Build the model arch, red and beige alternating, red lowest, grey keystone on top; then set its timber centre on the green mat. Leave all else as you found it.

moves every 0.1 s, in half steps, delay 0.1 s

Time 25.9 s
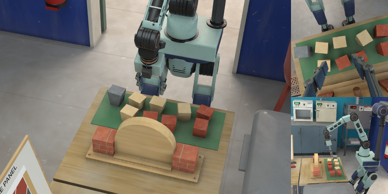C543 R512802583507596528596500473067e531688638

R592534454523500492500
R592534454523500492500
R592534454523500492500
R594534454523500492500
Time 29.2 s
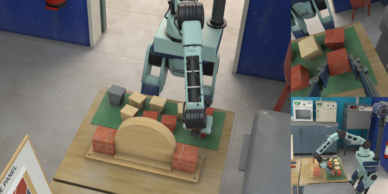C543 R557835568517577561597499474049e541729597

R493404497480478487500
R486398498475476486500
R476402502475476486500
R462414502477476486500
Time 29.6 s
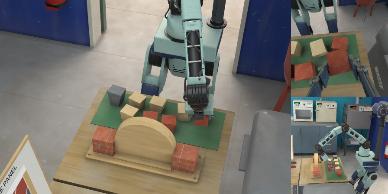C543 R555816568516585551599488490049e539712607

R450424502477474486500
R434438507475474486500
R420448507475476486500
R406456507475476486500
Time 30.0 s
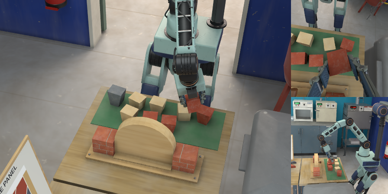C543 R545800569517591537597477512049e534698622

R398468507475474486500
R393478506476474488500
R391486500476474488500
R394494495475474486500
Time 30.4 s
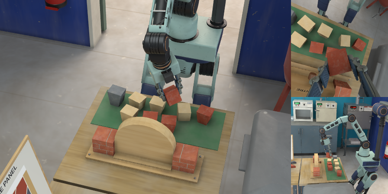C543 R524793570522595523589471534049e525692633

R395502491475474486500
R397508489473476486500
R396514485473476486500
R401520480473476486500
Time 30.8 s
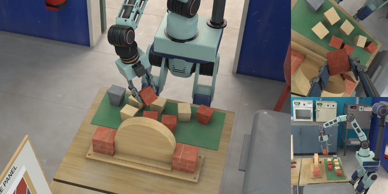C543 R501793568530595510577470556049e513693636

R399526476474474488500
R400532474474474488500
R400538472473476486500
R400542470473476486500
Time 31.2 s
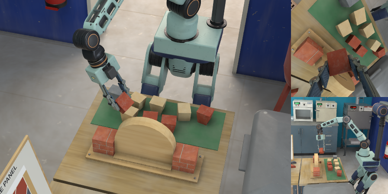C543 R479799563539592498562475575049e497704634

R403542467473476486500
R424540468473476486500
R450536470473476486500
R489530471476478488500
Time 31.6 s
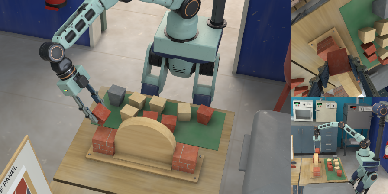C543 R459808557551586489544485589049e479727629

R522524472478480487500
R541516477482482491500
R540508485487488494500
R527502493
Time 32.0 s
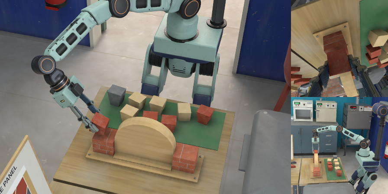C543 R461814551560579485529496596049e475739627

R508498499498498498500
R500498500
hold
R502500500
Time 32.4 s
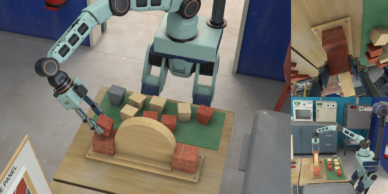C543 R464814550562577484526499597049e475737627

R508508499
R513516496498500498500
R515518495
R512516498
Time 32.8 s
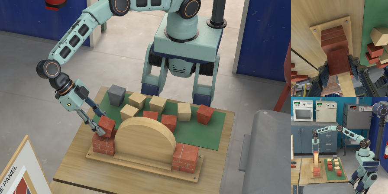C543 R466816550562577484526500597049e475737627

R510512496
R508508497
hold
hold
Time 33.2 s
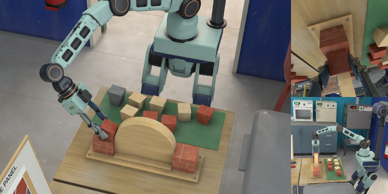C543 R468819549562576483526500597049e475737627

R500502500500500498519
hold
R502502500500500500500
hold
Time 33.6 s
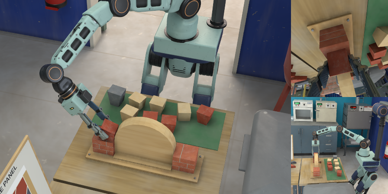C543 R468819549563576484526500597057e475738627

hold
R498500500
R496496501
R487482504
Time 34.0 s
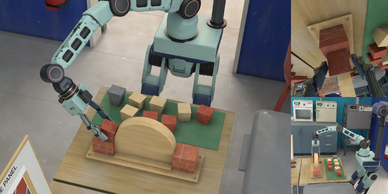C543 R468819549562576484526500597068e475738627

R473466511
R468450517
R476442524500498500500
R506450536500496500500
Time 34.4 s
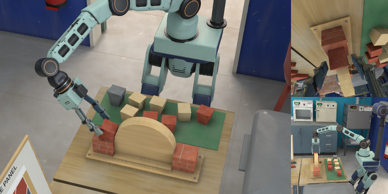C543 R463812551562576483526500597068e474737628

R538464546500494500500
R566476558500492500500
R580486566502492500500
R586500567502490500500
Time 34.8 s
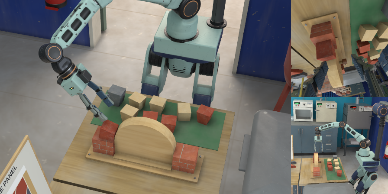C543 R470804561563577485522500597068e477722637

R586512567502490500500
R584528565502490500500e533450527
R579540558500490500500
R568556541500492500500
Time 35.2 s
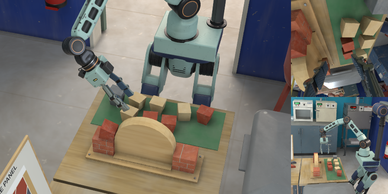C543 R489807575563577490516500599068e484707646

R556566529
R536560512
R521544503502498500500
R510526500
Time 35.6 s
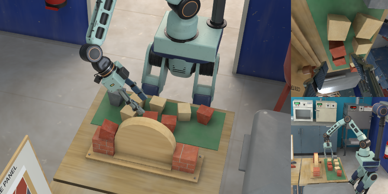C543 R501819582564577492513500599068e485707646

hold
hold
hold
R506518499
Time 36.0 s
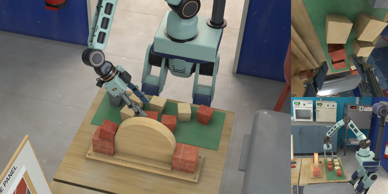C543 R502822582564577493512499599068e484708645

R514538498
R517554495
R517554495
R516548497
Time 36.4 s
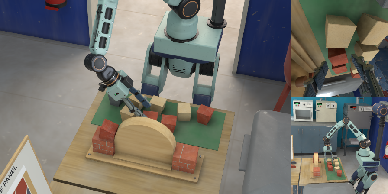C543 R504829581564577493512499599068e482712642

R512534498498500500500
R506518499
R502504500500500500500
hold
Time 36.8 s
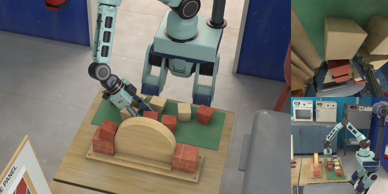C543 R507837581564576493512500599068e479716640

hold
R500500500500500500460
R500500500500500500460
R500500500500500500460
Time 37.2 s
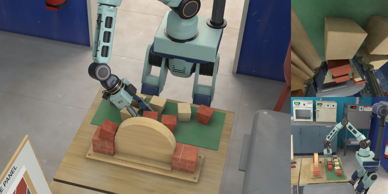C543 R507837581564576493511499599066e480716640

R500500500500500500460
R500500500500500500490
R500500500500500500490
R500496500500500502490
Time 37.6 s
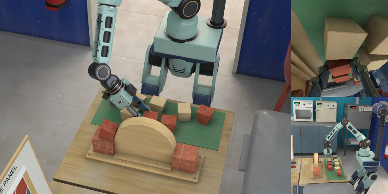C543 R507837581564576493511499599049e480716640

R498478500501500508500
R500452500503502516500
R502426498504502524500
R505408495507502531500
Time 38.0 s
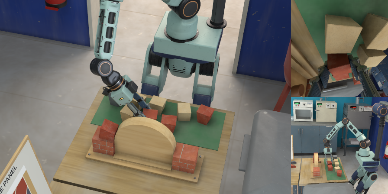C543 R507832581559580493512499599049e484710641

R513404490508502535500
R523408482508502537500
R541424469508502535500
R558440456508502535500
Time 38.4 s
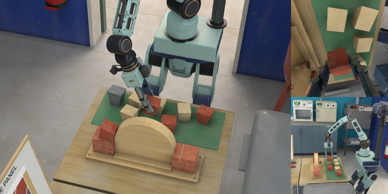C543 R509813579536593497515498599049e507692645

R568456444508504535500
R576466435506504537500
R575480429506504537500
R570488423506504536500
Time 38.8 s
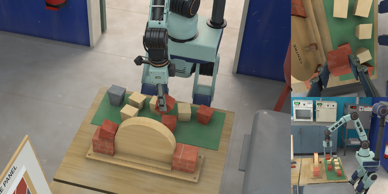C543 R523802567509600502518496598049e524688641

R565494418506502536500
R561500417506502536500
R559508413506504536500
R556512410506504537500
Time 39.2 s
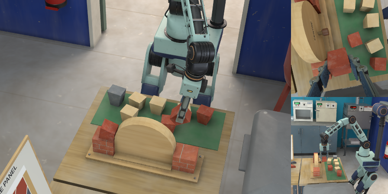C543 R537801550481598508521496598049e537696624

R548520413506502537500
R536528423504502538500
R511538445504502536500
R491546469505502532500
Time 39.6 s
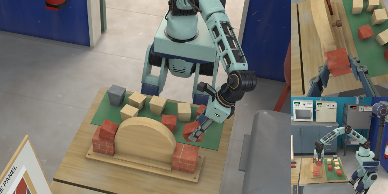C543 R548805532455588514524497597049e554719603

R476544490504500524500
R476536500503500518500
R484518503
hold
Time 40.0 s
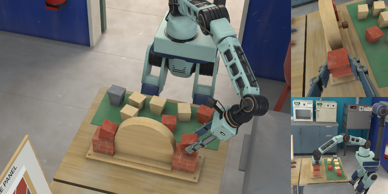C543 R545814528439578517526499597049e562735597

hold
hold
hold
R500498500500500502500
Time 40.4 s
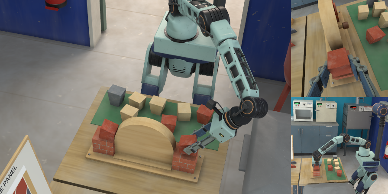C543 R544815528439577517526499597049e562735596

R494502503
R487510504
R483512505500502500500
R485510505
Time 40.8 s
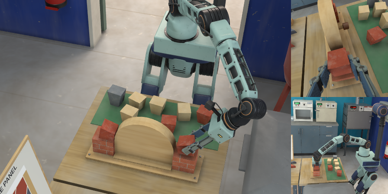C543 R542816528438577517526499597049e562735596

R488508504
R490506504
R492502501498500502500
R498500500
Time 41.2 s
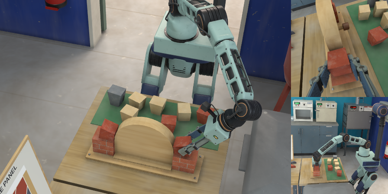C543 R540818529438577518527499596049e560734596

R502498500500500500500
hold
hold
R500500502500500500519
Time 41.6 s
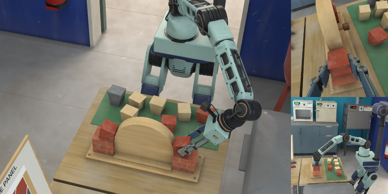C543 R539818529438576517527500596049e560734596

hold
R500500500
hold
hold
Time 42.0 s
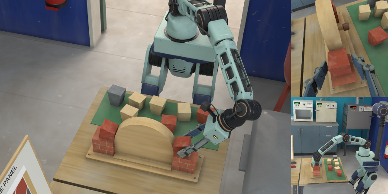C543 R539818529438576517527500596068e560734596

hold
R508490499
R521474494
R536454494
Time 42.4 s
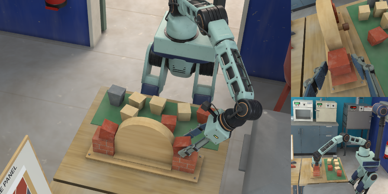C543 R541816529438576517527500596068e561734596

R547438500
R542436519500502498500
R526450544499504496500
R500472571499504494500
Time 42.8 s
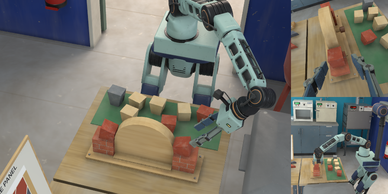C543 R549804531439577517527500596068e564731599

R479494591499504494500
R464508603499506492500
R460516602499506492500
R458518602499506492500
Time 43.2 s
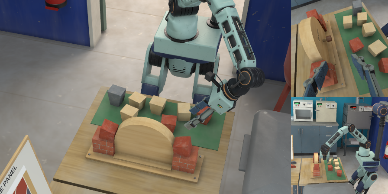C543 R544803551443580518530500595068e559710611

R458518602499506492500
R458516600499506492500
R458516602501506494500
R458518602501506494500
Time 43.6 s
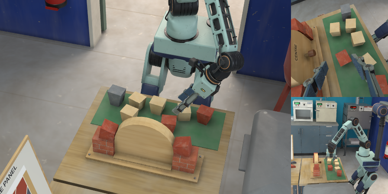C543 R535807573448584518533501594068e552696625

R459520598499504492500
R460530590499504494500
R463546573501504496500
R470556552501504496500
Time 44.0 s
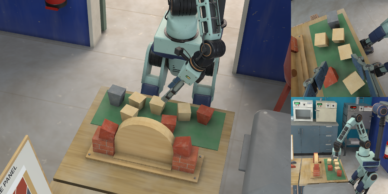C543 R526813594452586518536500593068e547687637

R478550528
R488534512
hold
hold
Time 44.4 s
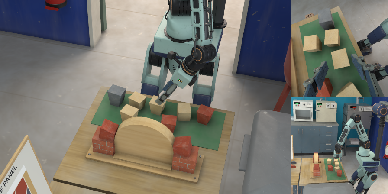C543 R522822599454587519537499593068e546689634

hold
hold
R494518501
R490538504
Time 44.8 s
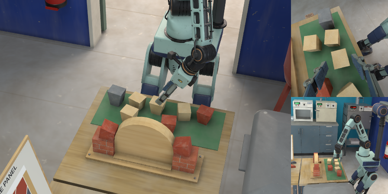C543 R522823599454587519537500593068e546689634

R487550506
R485552509500502502500
R487544508
R491532506
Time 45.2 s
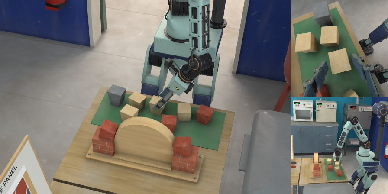C543 R519833601453586520538499592068e546694627

R496516503
hold
hold
hold
R500500500500500500460
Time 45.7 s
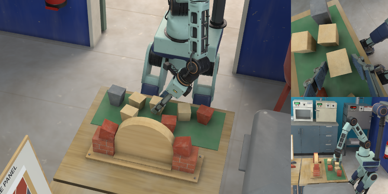C543 R518836601453586520538499592068e547696624

R500500500500500500460
R500500500500500500460
R500500500500500500460
R500500500500500500490
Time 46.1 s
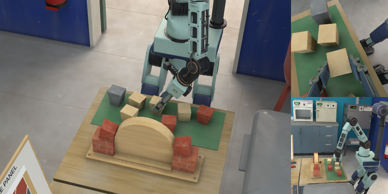C543 R518836601453586520538499592049e547696624

R500500500500500500490
R500488500499500496490
R500466498496498490500
R495440495493498483500
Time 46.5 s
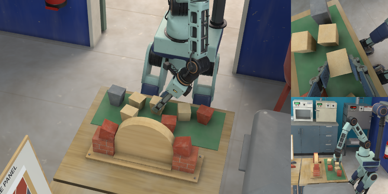C543 R518835601454587520538499592049e546695625

R488416486492498477500
R473410472491498471500
R456418455490496467500
R442434441489496469500
